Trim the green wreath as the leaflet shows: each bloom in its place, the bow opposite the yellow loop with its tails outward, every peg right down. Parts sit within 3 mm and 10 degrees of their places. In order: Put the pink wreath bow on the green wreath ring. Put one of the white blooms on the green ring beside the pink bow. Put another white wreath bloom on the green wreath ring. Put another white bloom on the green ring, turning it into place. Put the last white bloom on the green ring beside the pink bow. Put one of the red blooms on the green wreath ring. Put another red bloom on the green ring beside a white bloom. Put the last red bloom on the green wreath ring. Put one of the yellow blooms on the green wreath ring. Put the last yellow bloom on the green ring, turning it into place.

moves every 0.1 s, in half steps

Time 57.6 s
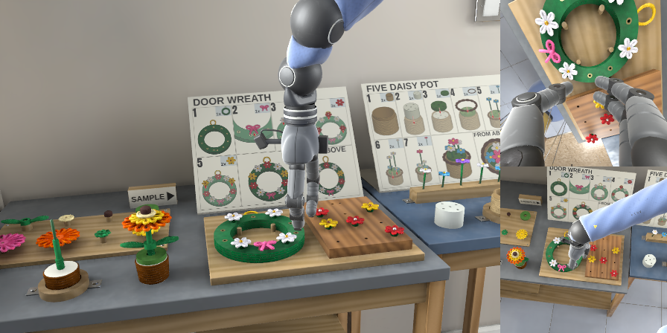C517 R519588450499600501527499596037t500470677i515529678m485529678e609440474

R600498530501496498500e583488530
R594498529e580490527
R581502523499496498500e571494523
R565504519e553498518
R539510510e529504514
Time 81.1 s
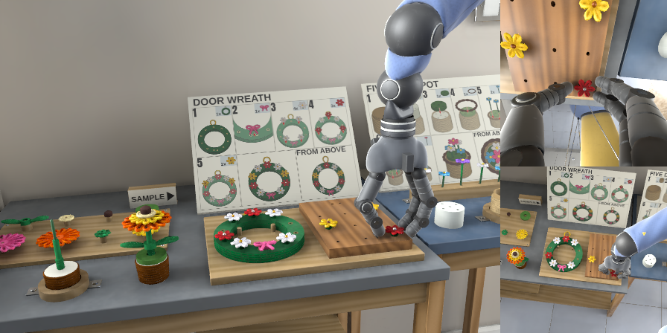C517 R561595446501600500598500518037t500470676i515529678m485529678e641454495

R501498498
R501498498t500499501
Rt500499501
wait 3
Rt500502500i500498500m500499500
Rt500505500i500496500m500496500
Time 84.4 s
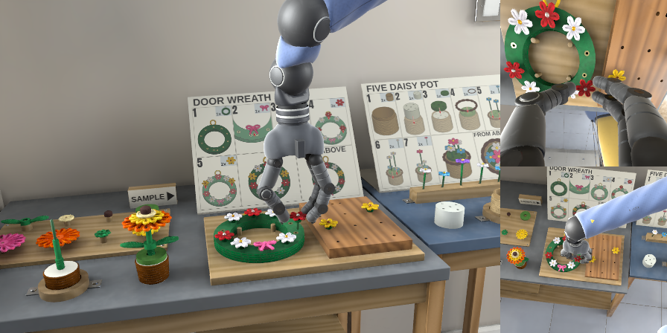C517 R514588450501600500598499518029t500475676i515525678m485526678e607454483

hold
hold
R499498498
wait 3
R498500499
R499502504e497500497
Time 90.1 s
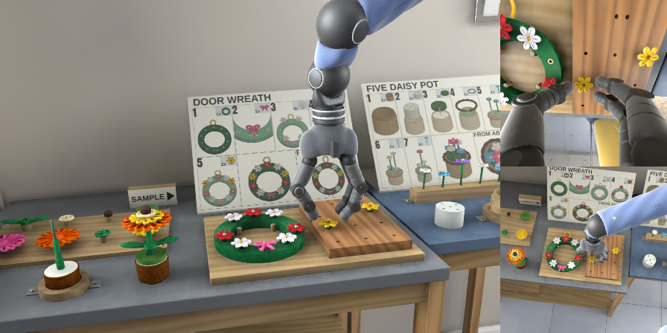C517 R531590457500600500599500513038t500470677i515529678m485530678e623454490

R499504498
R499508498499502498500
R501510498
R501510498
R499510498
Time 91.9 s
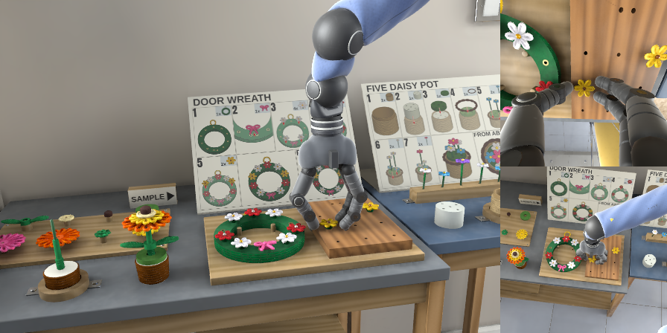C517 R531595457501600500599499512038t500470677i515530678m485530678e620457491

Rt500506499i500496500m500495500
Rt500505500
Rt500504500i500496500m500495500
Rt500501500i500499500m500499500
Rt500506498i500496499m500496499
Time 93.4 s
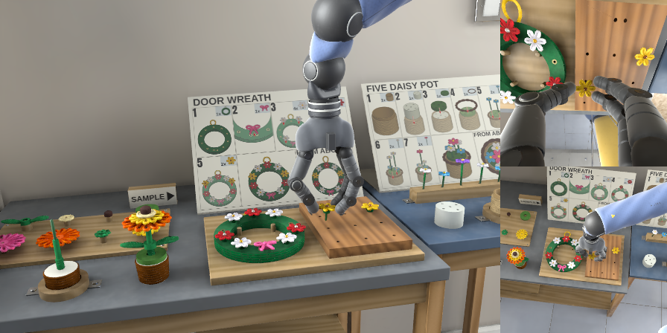C517 R529586457501600500599499512029t500475676i515526678m485526678e622453489

R439478513502500501500
R428490516
R430500515e445508481
R449510512
R472516505
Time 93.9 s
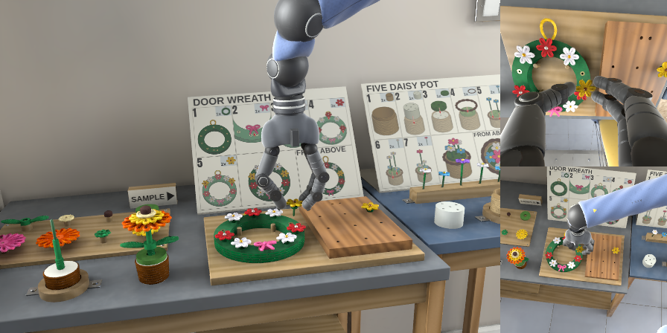C517 R513586461501600500599499512029t500475676i515526678m485526678e611453485

R489514501
R496506499
R499500498
hold
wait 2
R500500500
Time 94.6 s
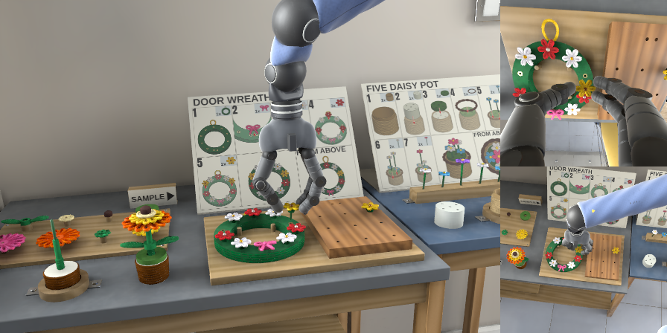C517 R512588462501600500599499512029t500475676i515526678m485526678e609455485

R499502504501500498500
R498504506501502496500
R497504505
R497504505501502496500
R498502508501502496500
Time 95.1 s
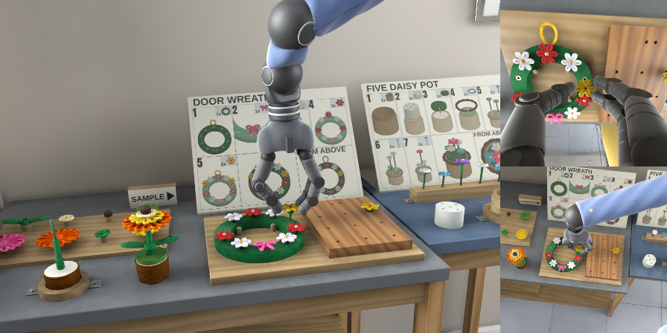C517 R512589463503600500599497511029t500475676i515526678m485526678e607456484

R498504506
R500506500
R499508498
R499506498
R499504498
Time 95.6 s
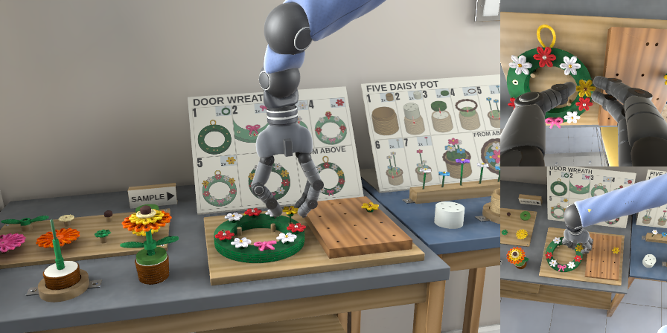C517 R512591464504600501599496510029t500475676i515526678m485526678e606457484

R501504498
R501506498
R499508498
R499508498
R499510498
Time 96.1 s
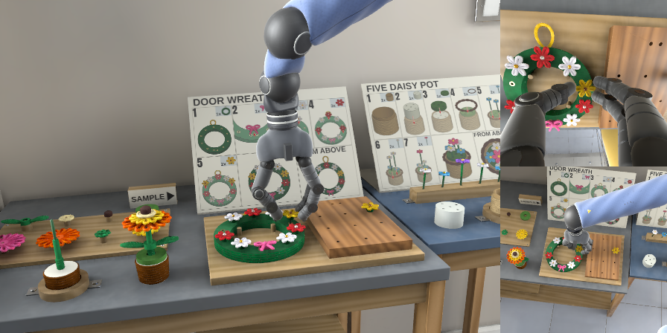C517 R512593464504600501599496510029t500475676i515526678m485526678e605458485

R499510498
R499510498
R499508498
hold
hold
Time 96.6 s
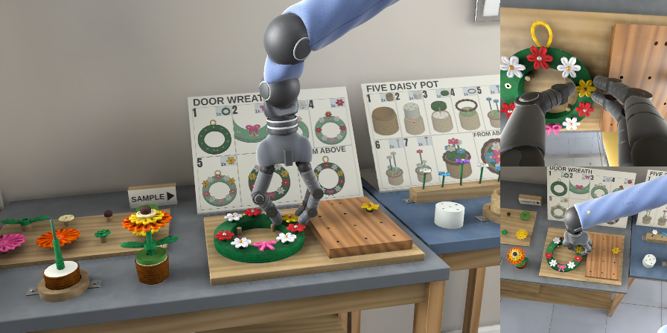C517 R512596464504600501599496510029t500475676i515526678m485526678e605460485

R501498498
hold
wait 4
Rt500506498i500495499m500494498
Rt500499500i500499500m500499500
Rt500499500i500502500m500502500
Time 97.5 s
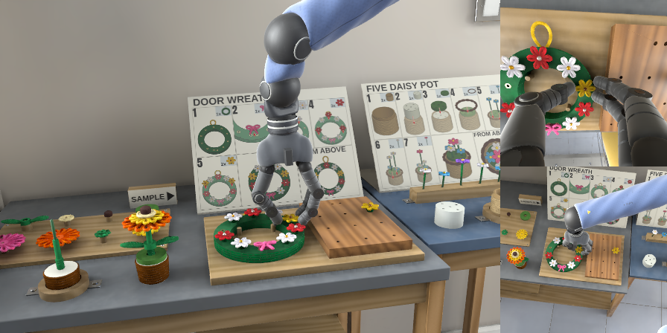C517 R512595464504600501599496510030t500474676i515526678m485526678e605460486

Rt500498500i500503500m500503500
Rt500498500i500503500m500503500
hold
Ri500500499
Rt500499500i500499500
R499490498500502500500t500499500
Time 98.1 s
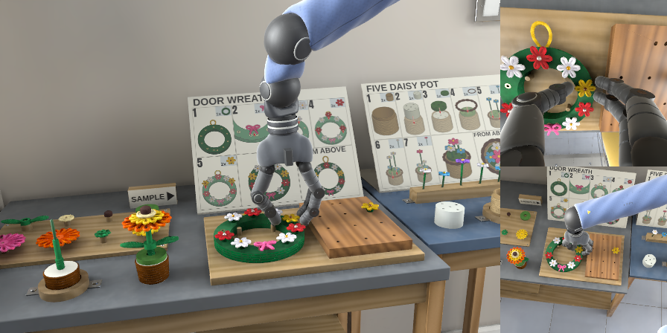C517 R512596464504600501599496510036t500471676i515529677m485530678e605460486

R501474498t500499500i500500501
R508464500500510500500t500499500
R524464502502520501500
R542472507502530501500
R555482512499536502500
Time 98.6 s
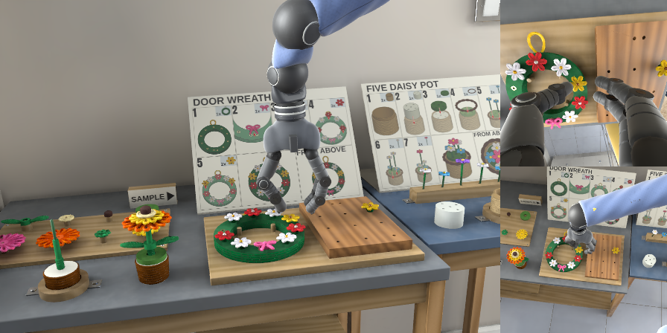C517 R517588466503600501600497497038t500469676i515529678m485530678e612456487

R562492514499538502500
R564498515500538500500
R565498513500540500500e562504522
R565498513502540501500e564508523
R566496515502538501500e567510522
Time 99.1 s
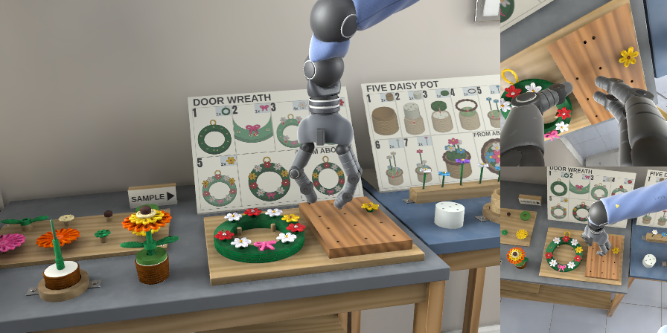C517 R534588470502600500592499462038t500469676i515529678m485530678e630458494

R566498515500538500500e569512522
R564498515500540500500e567512520
R563500512500538500500e568512518
R561500512500536500500
R553500512500532500500
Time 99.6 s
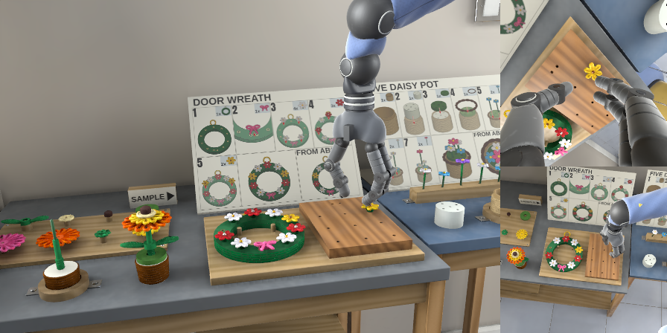C517 R551588474500600500574500432038t500469676i515529678m485530678e649460499

R537506508500524500500
R522512502498514499500
R510512501499508498500
R502506499
hold
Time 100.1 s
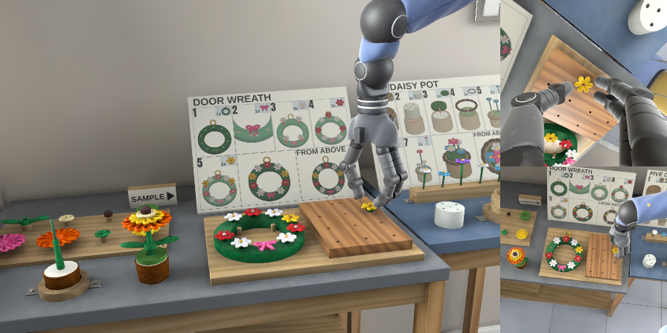C517 R557590476501600499564499423038t500469676i515529678m485530678e654463501

hold
R501498498
hold
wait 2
R499500498502500501500
R498504499
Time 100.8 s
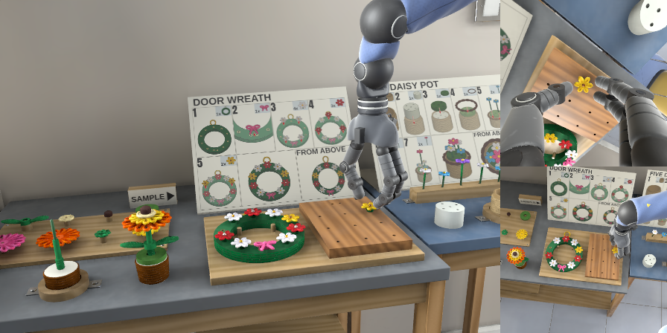C517 R557591476501600499564499423038t500469676i515529678m485530678e654463501

R498508501
R498510499
R499510498
R499508498
R499508498
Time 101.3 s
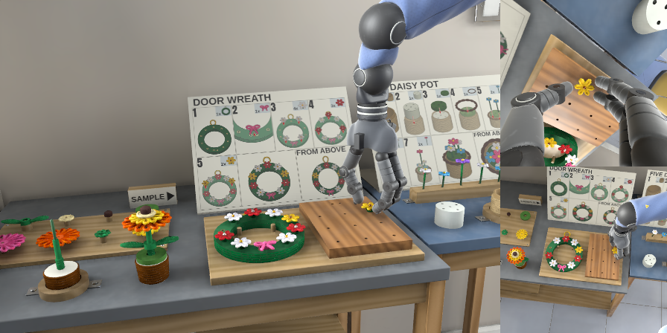C517 R557594476501600500564499423038t500469676i515529678m485530678e653465502

R499506498
R499506498
R501504498
R501504498500498500500
R499498498500500500500
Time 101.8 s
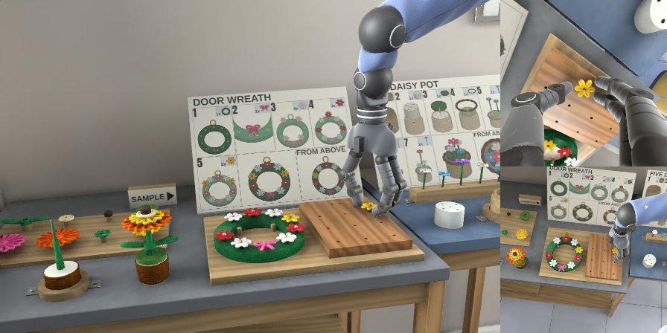C517 R557595476500600500564500424038t500469676i515529678m485530678e653466502

hold
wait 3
Ri500501500
R501498498t500504500i500494500m500495500
hold
Rt500505500m500495500
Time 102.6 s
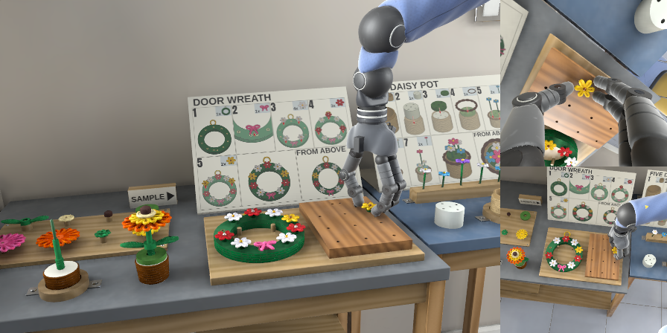C517 R557595476500600500564499423032t500471677i515526678m485527678e653466502

R499498498500498500500t500499500i500498500m500499500
Rt500505499i500496499m500496499
Rt500510497i500492498m500493498
Rt500515495i500489496m500489496
hold
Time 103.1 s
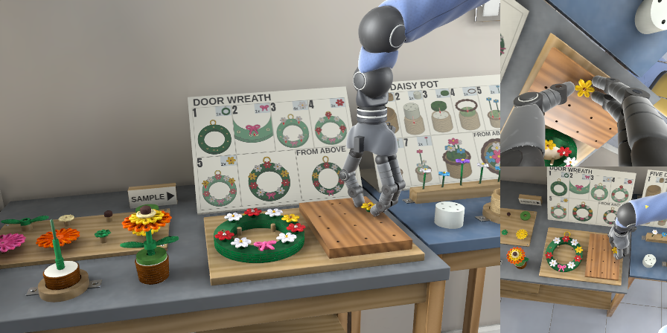C517 R557595476500600500565499424029t500473676i515524678m485525678e653466502

R501494498t500514496i500489497m500489497
R501486498
R499476498
R499468498
R497466497502502501500
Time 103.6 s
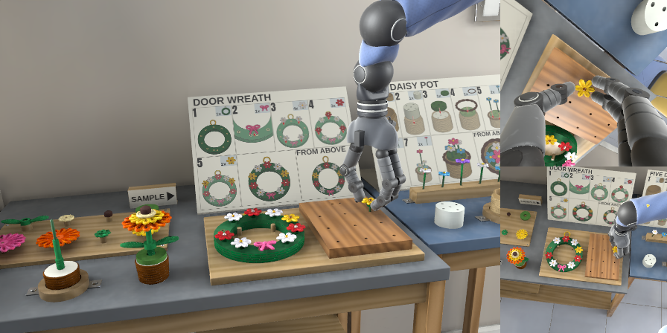C517 R557591476500600500565499424029t500473676i515524678m485525678e654464501

R495470497502508501500
R487474495500516500500
R472478495500524500500
R461482492500532500500
R453488490501534498500e457500497
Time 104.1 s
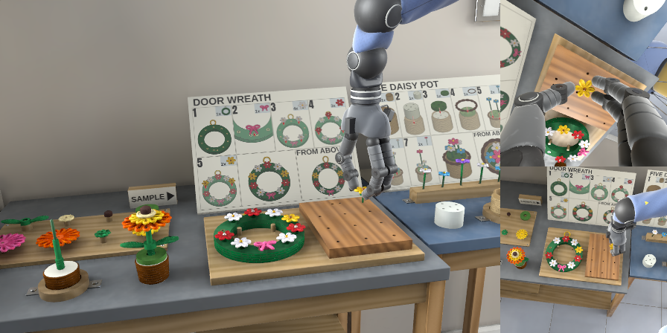C517 R552585475500600500551500414029t500473676i515524678m485525678e651462500

R451492489500536500500e455504497
R449496489500538500500e455508499
R449498489500538500500
R447498488502538501500
R449498489502536501500
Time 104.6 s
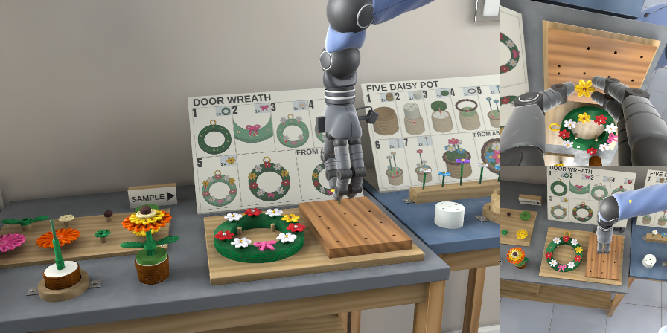C517 R538584473500600500519500402029t500473676i515524678m485525678e638463499

R449498489502536501500
R447498488499538502500
R447498488499538502500e455506490
R449498489502536501500e452486479
R449496489502536501500e449480474
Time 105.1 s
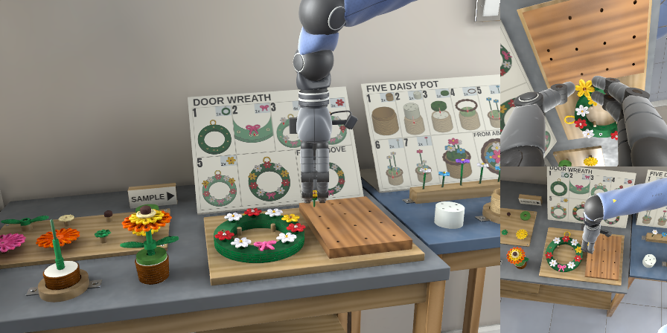C517 R525584471500600500485500401029t500473676i515524678m485525678e625464496

R449496489502538501500e453498483
R449498491499538502500e455512490
R449500491499536502500
R449498489500536500500
R450498487502538501500e452514485
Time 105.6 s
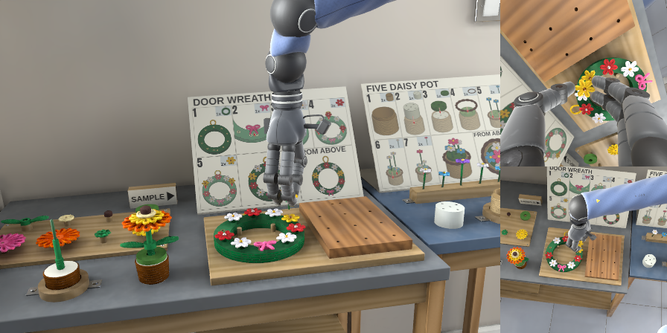C517 R512584468500600500453500412029t500473676i515524678m485525678e613465492

R447498488502538501500e452496477
R447498488501538502500e453490473
R449496489499536502500e456500478
R451498491500536500500
R449498491500536500500
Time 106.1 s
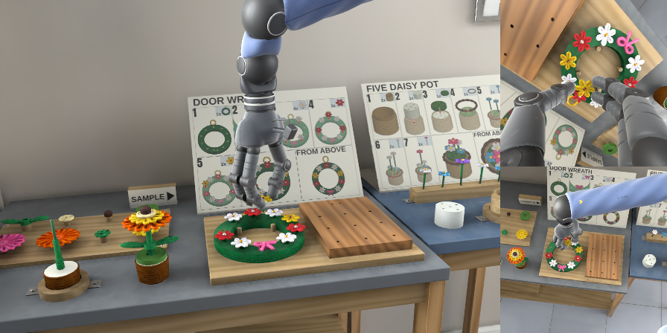C517 R498584466500600500425500433029t500473676i515524678m485525678e601465486

R447498488501538502500
R450498487501538502500e455518482
R451500489502536501500e452502471
R449498489500536500500e451494465
R451500489499534502500e457506474
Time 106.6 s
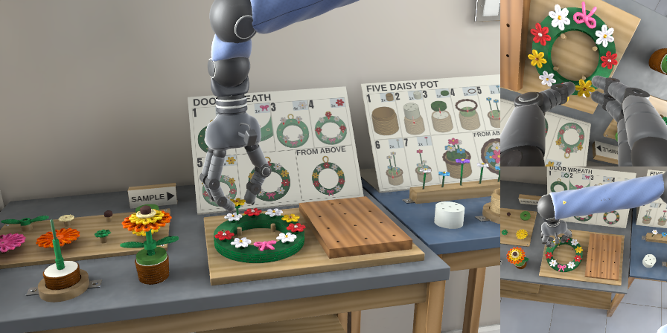C517 R485585463500600500407500462029t500473676i515524678m485525678e589467480

R459504491501530502500
R470508494502524501500
R483512495500516500500
R491512496499508502500
R499508498
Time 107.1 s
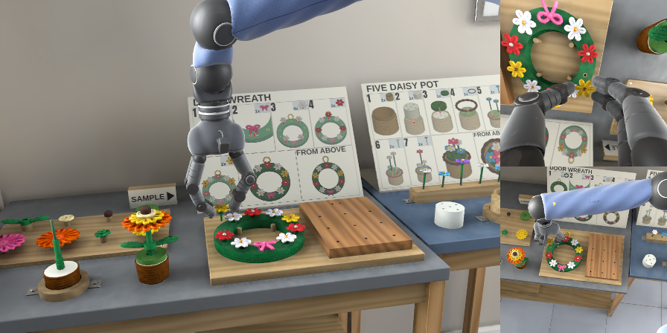C517 R477587462500600500402500481029t500473676i515524678m485525678e583471477

hold
hold
hold
hold
R501500496
R502502492
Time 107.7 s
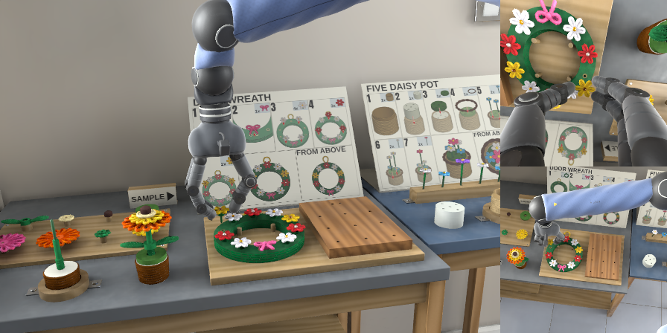C517 R478588462499600500402499481029t500473676i515524678m485525678e583472478

R501502490
R501502490
R501504488
R503504488
R503504490
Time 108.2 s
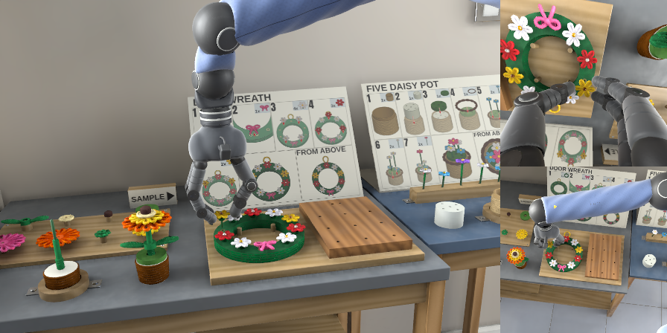C517 R478589460499600500402499481029t500473676i515524678m485525678e583472478

R502506494
R501506496
R501506498
R501504498
R501504498
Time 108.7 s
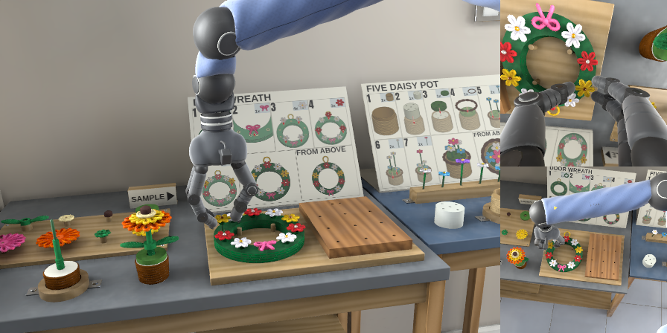C517 R478591459499600500402499481029t500473676i515524678m485525678e583474478

R501504498
R500508500
R500510500
R501510498
R501510498
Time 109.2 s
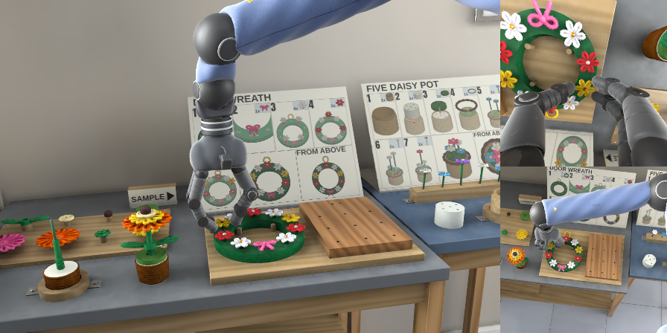C517 R478594459499600500402499481029t500473676i515524678m485525678e582475479

R501510498
R501508498
R501504498
R501498498
hold
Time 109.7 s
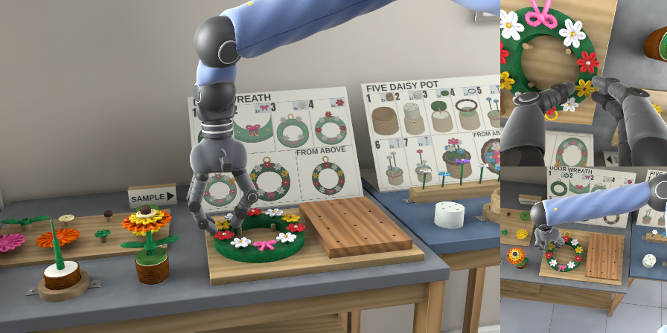C517 R478595459499600499402499481029t500473676i515524678m485525678e582476479

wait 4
Rt500508497i500494498m500494498
Rt500501500i500499500m500499500
Rt500499500i500501500m500501500
Rt500498500i500503500m500503500
Rt500497500i500504500m500504500
Rt500494500i500508500m500506500
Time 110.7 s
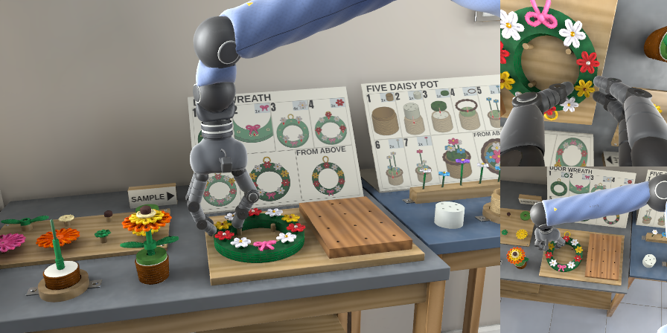C517 R478595459499600500402499481036t500470677i515527679m485529678e582476479

hold
Rt500497500i500504500
Rm500501500
hold
R501490498
R501478498
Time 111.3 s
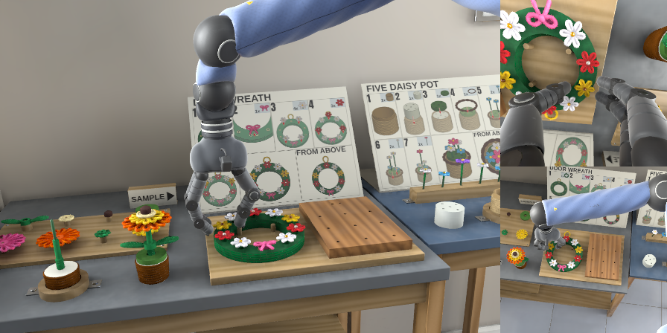C517 R478594459499600500402499481044t500466677i515533679m485533678e582476479

R503462497502502501500
R507444498503502503500
R519432499506500508500
R541424500511500513500e567448522
R567430503512500516500e591446532
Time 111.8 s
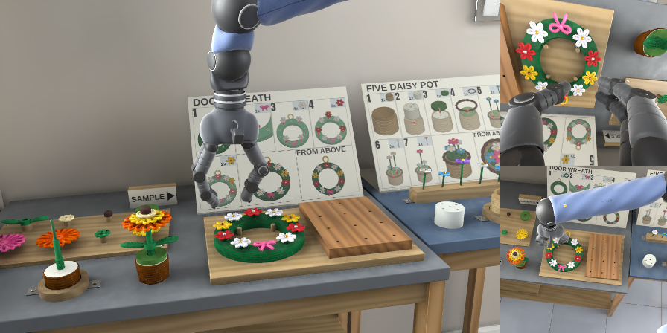C517 R484579460492599506402493481044t500466677i515533679m485533678e591467481

R585442506512500518500e607456540
R595460506512500516500e613468542
R601472508512500516500e614476540
R602474506512498516500e617480537
R602474504512500516500e618484533
